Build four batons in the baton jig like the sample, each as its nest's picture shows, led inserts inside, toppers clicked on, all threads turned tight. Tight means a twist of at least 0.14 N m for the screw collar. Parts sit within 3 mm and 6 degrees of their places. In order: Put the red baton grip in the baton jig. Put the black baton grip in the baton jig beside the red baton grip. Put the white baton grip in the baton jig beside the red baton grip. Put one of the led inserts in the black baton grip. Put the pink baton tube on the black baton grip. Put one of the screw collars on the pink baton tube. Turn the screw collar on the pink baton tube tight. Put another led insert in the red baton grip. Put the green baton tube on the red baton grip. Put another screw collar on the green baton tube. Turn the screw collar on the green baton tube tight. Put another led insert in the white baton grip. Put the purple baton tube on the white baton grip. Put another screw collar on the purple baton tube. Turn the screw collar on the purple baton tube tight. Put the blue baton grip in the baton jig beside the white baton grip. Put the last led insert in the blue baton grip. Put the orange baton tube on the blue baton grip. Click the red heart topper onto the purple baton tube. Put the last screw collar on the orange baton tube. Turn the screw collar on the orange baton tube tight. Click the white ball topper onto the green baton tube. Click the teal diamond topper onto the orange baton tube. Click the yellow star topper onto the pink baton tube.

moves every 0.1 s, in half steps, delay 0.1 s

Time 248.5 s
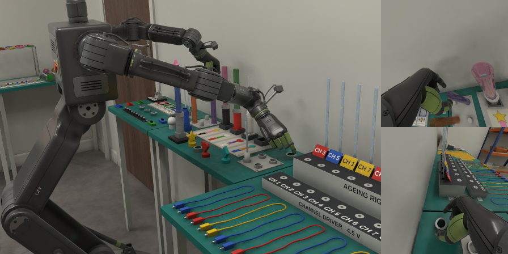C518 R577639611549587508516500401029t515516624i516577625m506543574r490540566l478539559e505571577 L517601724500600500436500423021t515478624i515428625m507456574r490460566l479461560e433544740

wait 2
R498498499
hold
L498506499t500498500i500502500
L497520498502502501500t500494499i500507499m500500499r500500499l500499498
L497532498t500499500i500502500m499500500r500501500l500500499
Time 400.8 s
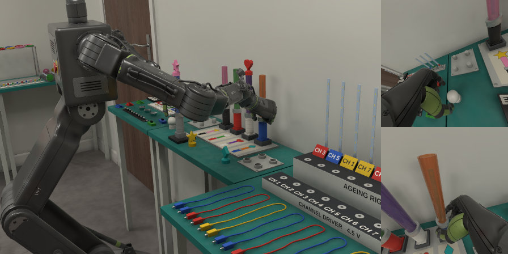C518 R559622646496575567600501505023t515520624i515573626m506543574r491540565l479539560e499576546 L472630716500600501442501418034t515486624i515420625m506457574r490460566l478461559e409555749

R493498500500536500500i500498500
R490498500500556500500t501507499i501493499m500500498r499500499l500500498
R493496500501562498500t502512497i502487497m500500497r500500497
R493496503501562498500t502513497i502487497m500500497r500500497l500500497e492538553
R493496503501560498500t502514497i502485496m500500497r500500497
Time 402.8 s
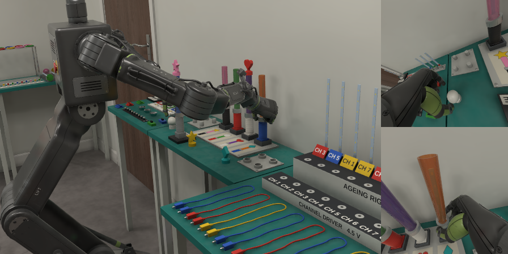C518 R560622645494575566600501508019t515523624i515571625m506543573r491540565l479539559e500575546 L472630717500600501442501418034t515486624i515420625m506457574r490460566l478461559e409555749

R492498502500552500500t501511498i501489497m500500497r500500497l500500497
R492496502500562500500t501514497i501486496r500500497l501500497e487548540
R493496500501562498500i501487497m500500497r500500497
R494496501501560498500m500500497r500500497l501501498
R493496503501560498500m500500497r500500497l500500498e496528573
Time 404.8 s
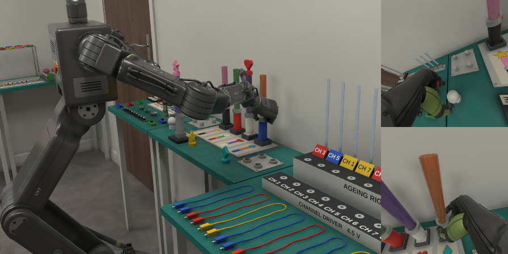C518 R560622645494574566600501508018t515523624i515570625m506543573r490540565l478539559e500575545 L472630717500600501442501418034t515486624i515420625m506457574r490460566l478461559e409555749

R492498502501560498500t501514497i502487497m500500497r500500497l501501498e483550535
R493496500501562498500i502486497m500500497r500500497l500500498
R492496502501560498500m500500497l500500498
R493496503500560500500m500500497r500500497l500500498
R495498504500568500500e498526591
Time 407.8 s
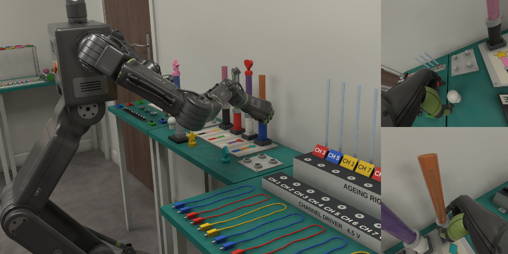C518 R559622646521575563594501467017t515524624i515569625m507543571r491540564l479540557e496586552 L471630717500600501442501418034t515486624i515420625m506457574r490460566l478461559e409555749

R495496504500574500500t501514497i501486497m500500497l501501498e496524600
R494498505500590500500t501513497i501488497m500500497r500500498l500500498
R491496506499574497500t500506499i500494499m499500500r500500499l500500499
R492496504498536499500t500499500i501501500m500500502r500500501l500499501
R501496496500484500500t501497500i501503500
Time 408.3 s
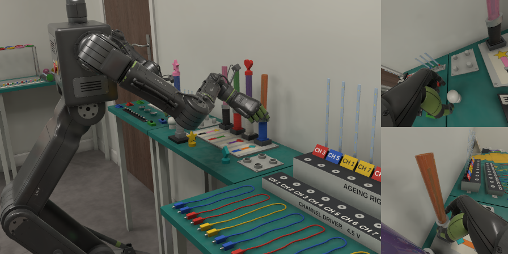C518 R559622646556575536554500416017t514524624i515569625m506543567r490540560l479540554e494592579 L471630717500600501442501418034t515486624i515420625m506457574r490460566l478461559e410555749

R505498489500436500500t501497500i501503500e514490400
R507500486500406500500e515474362
R507500490500394500500i499502500m500500502r500500502l500500501e511456364
R506498495502402501500e511446396
R507494497502418501500m500500501e515442433
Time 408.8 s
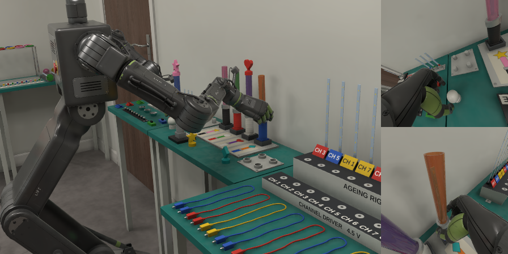C518 R559623646527575560591500458023t515520624i516573626m507543570r490540562l479539556e496587556 L472630716500600501442501418034t515486624i515420625m506457574r490460566l478461559e410555749

R506496499502430501500t500505500i500495500m500500503r500500503l500500504
R504494498503454499500t500503500i500496500l500500503
Rt500503500
R494496498500516500500t500503500i500496499
R490498500498546499500t501508499i501491498m500501498r500501498l501500499
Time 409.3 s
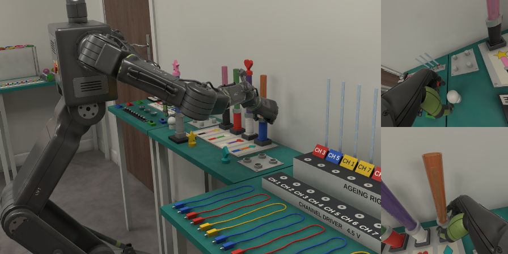C518 R560622646494574567600501507020t515522624i515571626m507543574r490540566l478539559e499576546 L472630717500600501442501418034t515486624i515420625m506457574r490460566l478461559e409555749

R490498500501560498500t501513497i501486496m500500497r500500497l501501497
R493496500501562498500t501513497m500500497r500500497e490542546
R493496503500560500500t502514497i502487497m500500497r500500497l501500497
R493498503500560500500i502487497m500500497r500500497l500500498
R493498503500568500500m500500497r500500497l500500498
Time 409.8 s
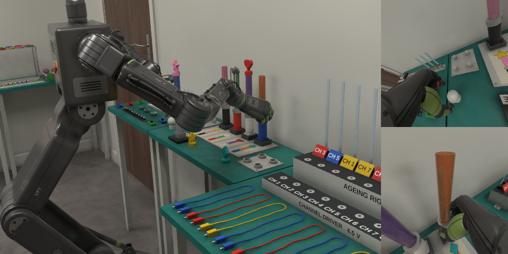C518 R559622646526575561591501459016t514525624i515568625m507543570r490540562l479540556e496587555 L471630717500600501442501418034t515486624i515420625m506457574r490460566l478461559e409555749

R493498507500586500500m500500497r500500497l500500498e493522626
R492498509498580499500t501508499i501493499m500500499r500500499l500500499e493508626
R491496506498548499500t500501500i500499500m500500502r500500501l500500501
R498496496498500499500t500498500i500502500
R505498489500448500500t500496500i500503500
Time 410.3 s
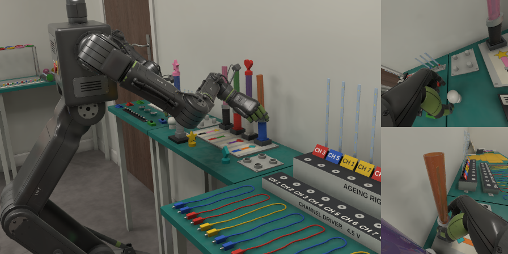C518 R559622647556575535553500415017t515525624i515569625m507543567r491540559l479540554e494592580 L471630717500600501442501418034t515486624i515420625m506457574r490460566l478461559e410555749

R509500487500414500500i500503500r500500501e511482372
R507498490500398500500e513460363
R506498495502398501500e512448384
R504498498502412501500e514444420
R504496498502424501500t501502500i500499500m500500504r500500503l500499503
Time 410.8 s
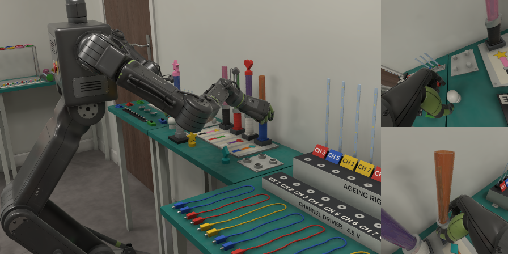C518 R559623646520575563595501469023t515520624i515573625m507543569r491540561l479540555e496585552 L472630716500600501442501418034t515486624i515420625m506457574r490460566l478461559e410555749

R506492499501446498500t501504500i500497500m499500505r499500505l500499504
R504492498501474498500t501508499i501493499m499500502r499501503l500500503
R497498498500506500500t500503500i500498500m500500502r500501502l501500502
R493498500500538500500t500507499i500493499m500500499r500500499l501500500
R490498500500558500500t501511497i501489497m500500497r500500497l501500497
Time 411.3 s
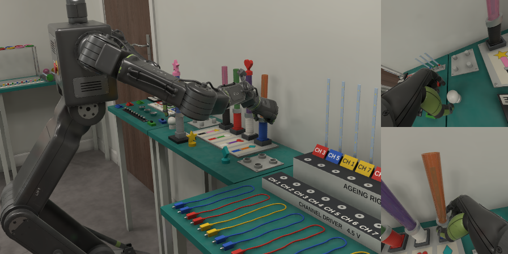C518 R560622645496575566600501504019t515523624i516571625m506543573r490540565l478539559e499577546 L472630716500600501442501418034t515486624i515420625m506457574r490460566l478461559e409555749

R493496500501562498500t501514497i501486497l501500497
R494496501501560498500t502513497m500500497r500500497e491538555
R493498503501560498500t502514497i502486497m500500497r500500497l500500498
R492498504500564500500m500500497l500500498
R491498506500580500500m500500497r500500497l500500498e493524615
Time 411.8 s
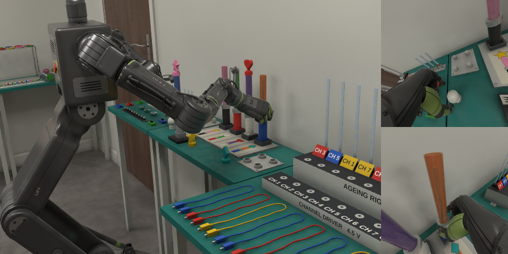C518 R559622646531575559588500453017t515525624i515569625m506543569r490540561l479539556e495589557 L472630717500600501442501418034t515486624i515420625m506457574r490460566l478461559e409555749

R493498507500588500500t501510498i500490498e492510634
R493496507498560499500t500503499i500497499m500500501r500500501l500500501
R494496501498526499500t500499500i500501500m500500502
Rt501497500i501503500
Rt501497500i500503500
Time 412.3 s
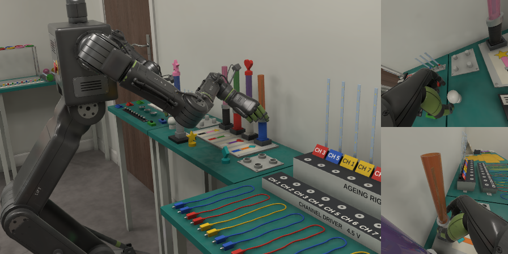C518 R559622647557575533550500414018t514524624i515570625m506543567r490540560l479539554e493592581 L472630717500600501442501418034t515486624i515420625m506457574r490460566l478461559e410555749

hold
hold
hold
hold
R499498497500492500500t500499500m500500503r500500502l500500502
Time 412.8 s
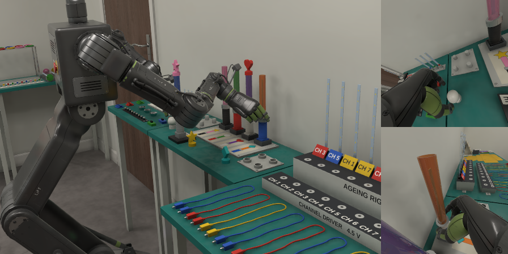C518 R559622646558575533549500413023t515520624i515573625m506543568r490540561l478539555e493592581 L471630717500600501442501418034t515486624i515420625m506457574r490460566l478461559e410555749

R503498495500460500500i500501500m500500504
R507500490502424501500m500500504r500500502l501499502e513490383
R508498489502402501500m500500503r500500502l501500502e513470358
R507498490500394500500r500500502e511452372
R506496495500404500500r500500502e512446406
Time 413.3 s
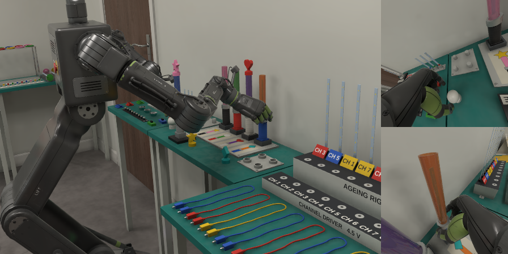C518 R559623646536575556584501445024t514520624i515574625m506543573r490540564l479539558e495589561 L471630717500600501442501418034t515486624i515420625m506457574r490460566l478461559e410555749

R505496496502422501500r500500502l500500501e517442441
R504494498503438499500t501505500i500495500m500500501l500500501
R505492496501462498500
R502496497501492498500i499495500
R494498498500528500500t500501500i500498499
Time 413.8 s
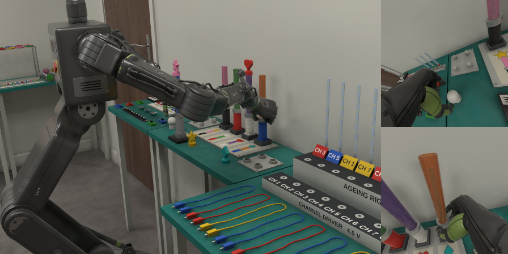C518 R559622646494575566600501508020t515523624i515571626m506543574r490540566l479539559e499576546 L472630717500600501442501418034t515486624i515420625m506457574r490460566l478461559e410554749

R490498500500552500500t501505499i501493498m500501498r500501498l500500499
R493498500500562500500t501510498i502489498m500500497r500500497l501500497e485550539
R494496501501562498500t501511498i501489498m500500497r500500497
R493496503501560498500t501512497i501488497m500500497r500500497l501500497
R493496503500560500500m500500497r500500497e494528571
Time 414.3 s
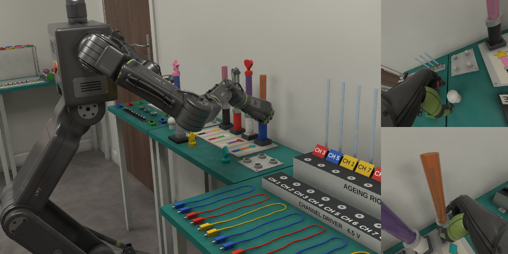C518 R559622646518575564596501472018t515524624i516569625m506543572r490540564l479539558e496587553 L471630716500600501442501418034t515486624i515420625m506457574r490460566l478461559e409555749

R493498503500574500500t502514497i501487497m500500497r500500497l500500498
R493496507500590500500t502513497i501488497l500500498e491518635
R490496508498572499500t501506499i501495499m500500499r500501500l500500499e492506616
R493496503498536499500t500499500i501500500m500500502r500500502l500500501
R502498494500484500500t500497500i500502500
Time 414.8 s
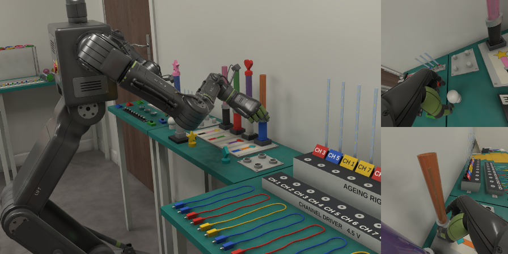C518 R559622646555575536554501416017t514524624i515569625m506543568r491540560l479539554e494592579 L471630717500600501442501418034t515486624i515420625m506457574r490460566l478461559e410555749

R507498490500436500500t500497500i500503500r500500501
R509498487500406500500i500502500e513478365
R507500490500394500500e514454364
R506498495500402500500e514444393
R504496498502418501500e515442433
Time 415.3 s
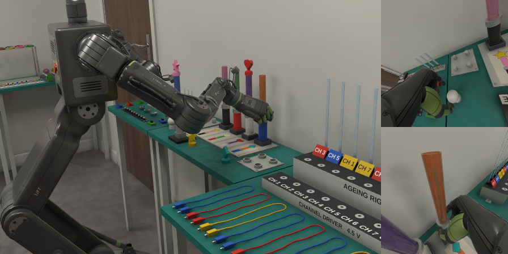C518 R559623646527575560591501458022t514521624i516572625m506543570r491540562l479539555e496588556 L472630716500600501442501418034t515486624i515420625m506457574r490460566l478461559e410555749

R506494499502430501500t501504500i499496500m500500504r499500504l500500504
R506492499503454499500t501503500i500497500
R502494497i500498500
R494496498500516500500t500503500i500496499
R491498499500546500500t501508499i501491498m500500498r500500498l500500498
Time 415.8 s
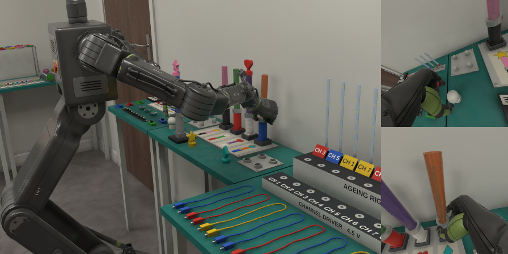C518 R560622646494575566600501507019t515522624i515571625m506543573r490540565l479539559e499576546 L472630717500600501442501418034t515486624i515420625m506457574r490460566l478461559e410554749

R492496502501560498500t501514497i501486496m500500497r500500497l501500497
R492496502501562498500i501487497m500500497e490544546
R493496503501560498500t502514497i502487497m500500497r500500497l501501497
R493496503500560500500i502487497m500500497r500500497
R493498503500568500500m500500497l500500498
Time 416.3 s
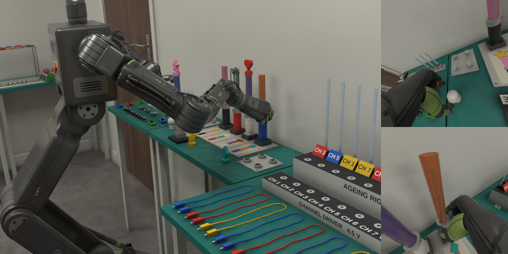C518 R559622646526575561591501460017t514524624i515569625m507543570r490540562l479539556e495588555 L471630717500600501442501418034t515486624i515420625m506457574r490460566l478461559e409555749

R494498505498586499500m500500497r500501497l500500498e493520626
R493498507498582499500t501507499i501493499m500500499r500500499l500500499e491506628
R491496506498548499500t499501500i500499500m500500502r500500501l500500501
R497496498500500500500t499498500i500502500m500500502
R504498491500448500500t500497500i500503500
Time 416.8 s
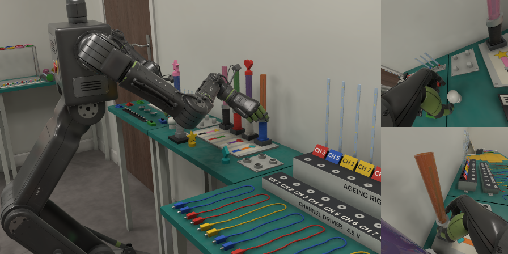C518 R559622646556575535553500415018t515524624i516569625m507543567r490540559l478540553e493592580 L471630717500600501442501418034t515486624i515420625m506457574r490460566l478461559e410555749

R509498487500414500500e513484373
R508500489500398500500e514462361
R506498495500398500500e512448384
R504496498502410501500e514444420
R504496501502424501500t501502500i499499500m500500503r500500502l501500502
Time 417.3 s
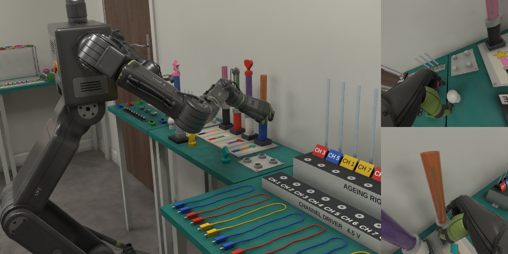C518 R559623646520575563595501469022t514521624i516572625m507543568r490540561l478540555e496586553 L472630716500600501442501418034t515486624i515420625m506457574r490460566l478461559e410555749

R506494499503446499500t501503500i500498500m500500506r500500505l501499505
R505492496503474499500t501508499i500493499m500500503r500500503l501500503
R497496498500508500500t500502500i500498500m500500503r500500503l500500502
R491498499498540499500t501507499i501493499m500500499r500500499l500500499
R490498500500558500500t501512497i501488497m500500497r500500497l500500497e482548529
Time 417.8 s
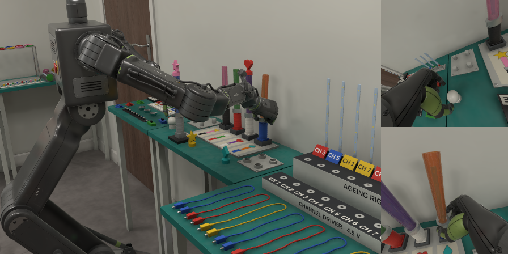C518 R560622645494574567600501507018t515524624i515570625m507543573r490540565l479539559e499578546 L472630716500600501442501418034t515486624i515420625m506457574r490460566l478461559e409555749

R492496502501562498500t502513497i502486497e486544544
R493496503501560498500t502514497i502486497m500500497r500500497
R493498503501560498500m500500497r500500497l501501498
R493498503500564500500m500500497l501501498e495528581
R494498505500580500500m500500497r500501497l501501498
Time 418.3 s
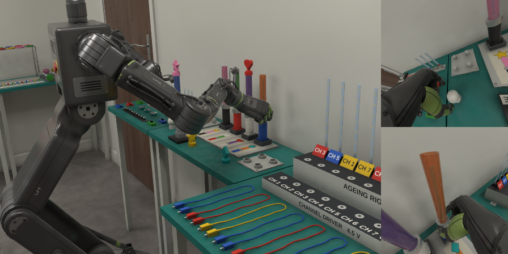C518 R559622646528575560590501457017t515525624i516569625m507543569r490540561l479539556e495590558 L471630717500600501442501418034t515486624i515420625m506457574r490460566l478461559e410555749

R493496507498586499500t501510498i500490498r500500498l500500499
R491496506498558499500t500503499i500497499m500500501r500500501l500500501e494502596
R496496502498526499500t500499500i500501500m500500502
R499498497500508500500t501497500i501503500
Rt501497500i501503500
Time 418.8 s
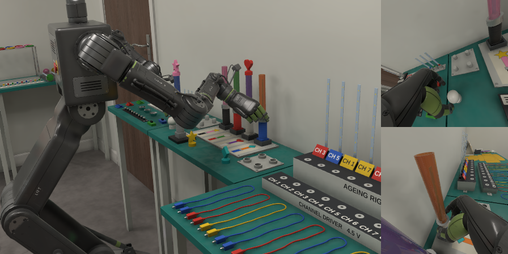C518 R559622646558575533550500413018t514523624i516570625m507543568r490540560l479540554e493593581 L471630717500600501442501418034t515486624i515420625m506457574r490460566l478461559e410555749

hold
R497498501
hold
hold
Rt500499500i499501500m500500503r500500502l500499502
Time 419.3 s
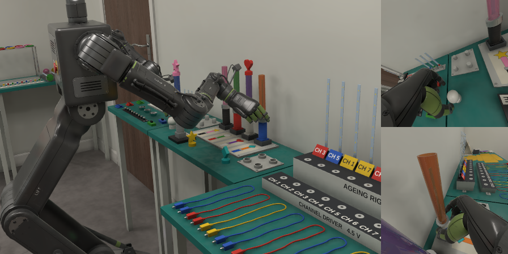C518 R559622646558575533549500413023t515521624i516573625m507543568r490540560l479540555e493593581 L471630717500600501442501418034t515486624i515420625m506457574r490460566l478461559e409555749

Rm500500504r500499503l500498503
Rm500500505r500499503l500499504
Rr500500502l500500502
Rr500500502l500500502
hold
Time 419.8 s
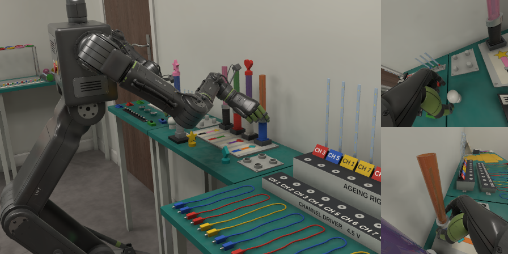C518 R559622646558575533549500413024t515520624i516574625m507543573r490539564l478539558e493593581 L471630717500600501442501418034t515486624i515420625m506457574r490460566l478461559e409555749

Rr500500502
hold
hold
hold
R505498493500460500500
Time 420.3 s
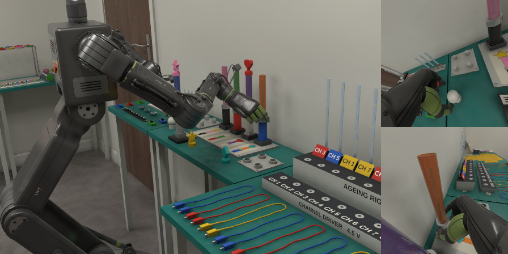C518 R559622646558575533549500413024t515520624i516574625m507543574r490540566l478539560e493593581 L471630717500600501442501418034t515486624i515420625m506457574r490460566l478461559e409555749

R508498491500418500500e513490375
R507500486500400500500e514472354
R505500489502394501500e512454370
R506496495502406501500e513444404
R505494496502422501500e517442441
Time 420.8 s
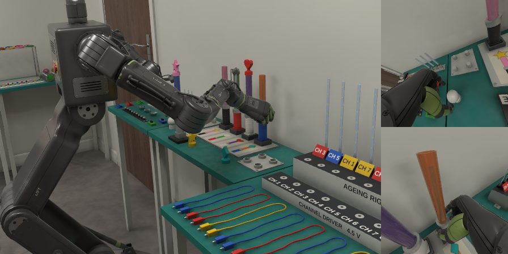C518 R559623646524575561593501463024t515520624i516574625m507543574r490540566l478539560e496587555 L472630716500600501442501418034t515486624i515420625m506457574r490460566l478461559e410555749

R506494499501436498500t500504500i499495500
R505494496501462498500
R501494496503492499500i500495500
R494498498500526500500t500499500
R491498499500550500500t501505499i501493498m500500499r500501499l501500499e484546523
